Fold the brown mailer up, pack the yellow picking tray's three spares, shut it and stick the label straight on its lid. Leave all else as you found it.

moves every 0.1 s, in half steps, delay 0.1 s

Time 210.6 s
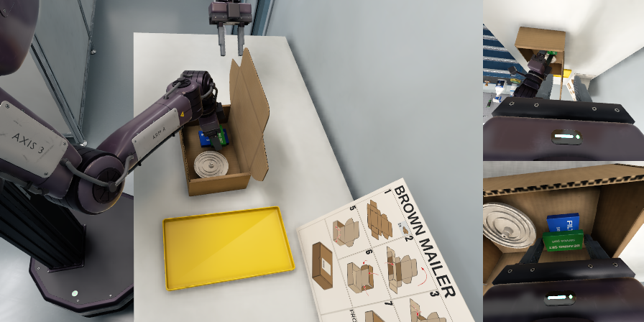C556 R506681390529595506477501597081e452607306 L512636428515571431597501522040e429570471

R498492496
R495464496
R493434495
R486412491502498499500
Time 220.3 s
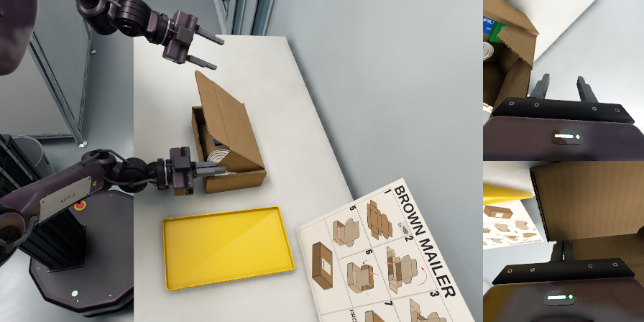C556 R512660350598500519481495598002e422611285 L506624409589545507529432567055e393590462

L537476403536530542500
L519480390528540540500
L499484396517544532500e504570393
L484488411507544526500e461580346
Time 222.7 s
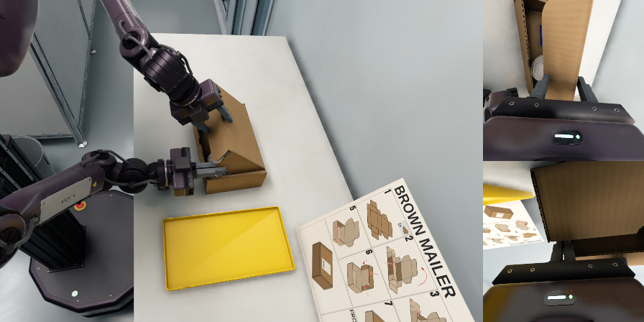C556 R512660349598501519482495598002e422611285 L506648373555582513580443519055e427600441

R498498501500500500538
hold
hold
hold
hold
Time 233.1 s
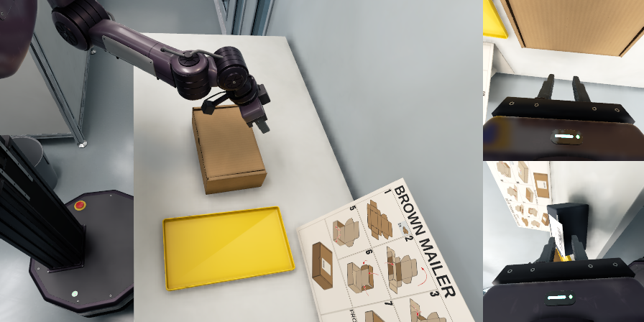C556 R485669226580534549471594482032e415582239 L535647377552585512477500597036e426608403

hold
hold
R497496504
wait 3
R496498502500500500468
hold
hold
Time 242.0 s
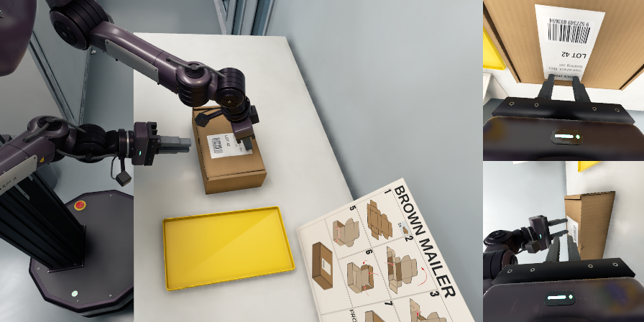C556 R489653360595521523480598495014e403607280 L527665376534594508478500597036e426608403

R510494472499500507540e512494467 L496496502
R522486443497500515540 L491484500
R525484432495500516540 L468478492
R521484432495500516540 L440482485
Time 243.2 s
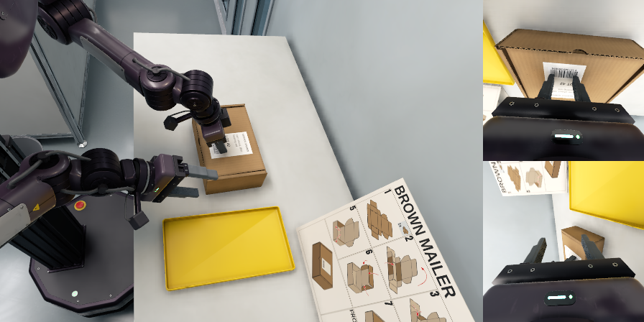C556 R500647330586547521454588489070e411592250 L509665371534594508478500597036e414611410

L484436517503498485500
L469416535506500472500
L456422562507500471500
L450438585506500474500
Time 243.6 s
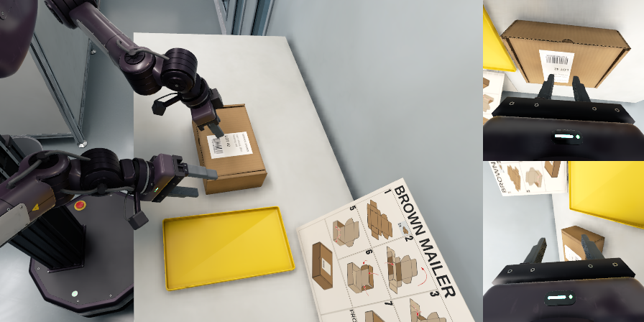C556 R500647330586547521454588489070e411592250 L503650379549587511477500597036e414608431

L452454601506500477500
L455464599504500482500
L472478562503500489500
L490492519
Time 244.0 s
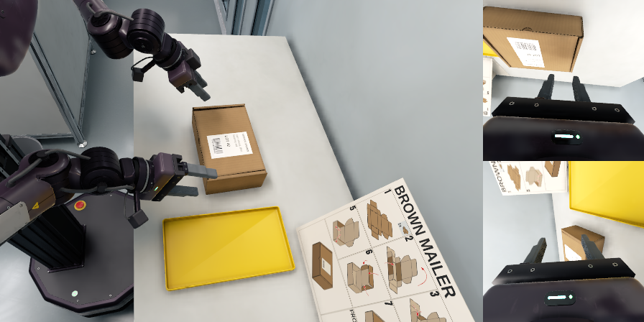C556 R500647330586547521455588489070e411592250 L494642398560579513478500598036e400602448

hold
hold
hold
hold
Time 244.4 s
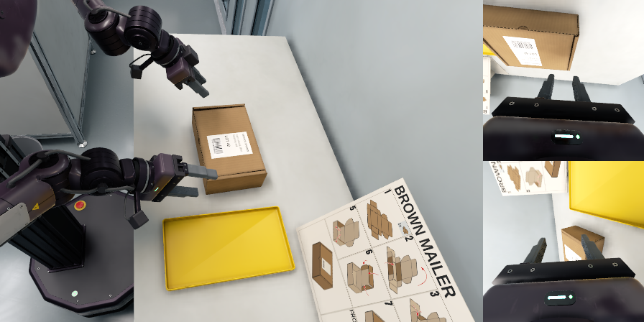C556 R500647330586547521454588489070e411593250 L495642398560579514478500597036e401602448

R495496503
R495496503
hold
hold
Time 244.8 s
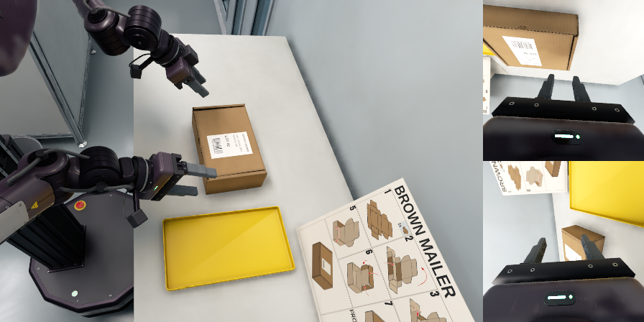C556 R500646330586547521454588489070e411593250 L495642398560579514478500597036e401602449

hold
hold
hold
hold
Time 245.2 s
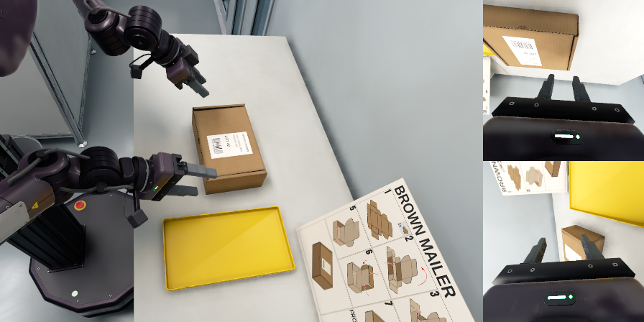C556 R500647330586547521454588489070e411593250 L495642398560579514478500597036e401602449

hold
hold
hold
hold
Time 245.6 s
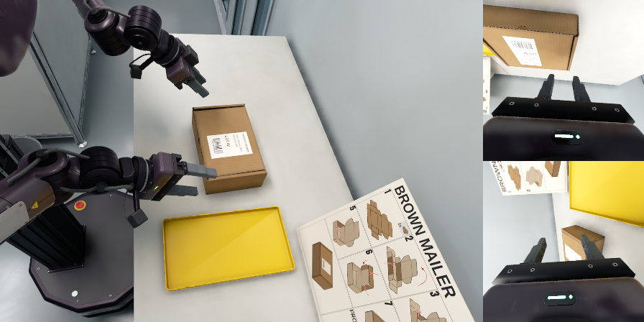C556 R500646330586547521454588489070e411593250 L495642398560579514478500597036e401602449

done
